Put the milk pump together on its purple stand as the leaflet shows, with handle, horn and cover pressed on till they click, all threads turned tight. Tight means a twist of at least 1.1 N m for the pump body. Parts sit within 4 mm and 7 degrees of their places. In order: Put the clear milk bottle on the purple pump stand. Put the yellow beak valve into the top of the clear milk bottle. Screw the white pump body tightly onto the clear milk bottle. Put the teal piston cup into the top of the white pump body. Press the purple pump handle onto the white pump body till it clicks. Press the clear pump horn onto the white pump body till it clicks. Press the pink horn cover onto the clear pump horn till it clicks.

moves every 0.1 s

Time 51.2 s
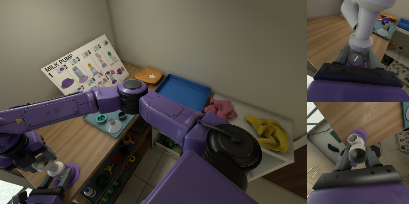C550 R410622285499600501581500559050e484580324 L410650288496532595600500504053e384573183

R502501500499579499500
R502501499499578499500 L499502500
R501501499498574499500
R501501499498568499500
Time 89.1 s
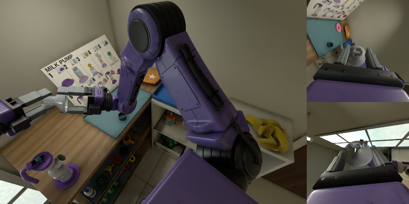C550 R423586324410465473466594489079e502529320 L417584324542524587533406510051e390600198

hold
L498499495
L494496488
L489494479e494492478
L486492473e493490472
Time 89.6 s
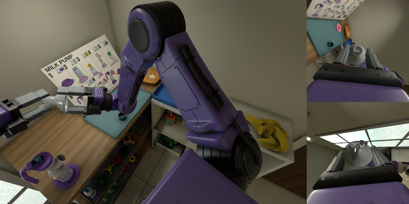C550 R423586324410465473466594489079e502529320 L415583322542524587533406510051e389600195

L485489472e492486470
L488486475e493484475
R499503497496501497500 L491479481e493480482
R497509493489503492500 L495471488
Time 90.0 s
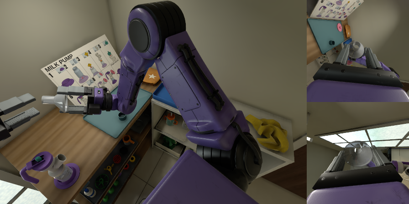C550 R423586324410465474467594489079e502529320 L412579314542524587533406510051e387595187

R494517488479505485500 L497466494
R491523483469506477500 L498467497
R491526482461505471500 L499474498
R492526482457504468500
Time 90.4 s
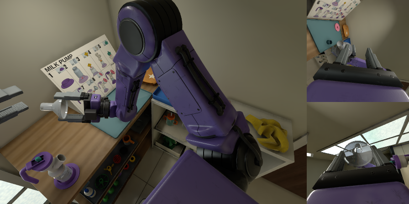C550 R420591319404478485484592465079e498525311 L411570312542525587533406511051e386590187

R495526484455502466500
R498525484454500466500
R501524485454497465500
R503524485454495465500
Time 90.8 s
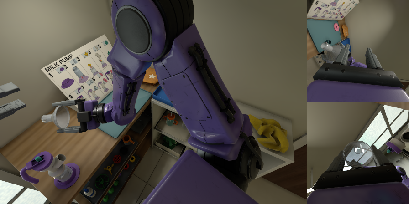C550 R419599314401508489514567427079e501517302 L411568312542524587533406510051e385589188

R505524485455494464500 L501504498498503504500
R507525486456492463500 L502511493495508510500
R508528486458491463500 L504522486490515519500
R509533487461489463500e490511511 L505532478485522527500
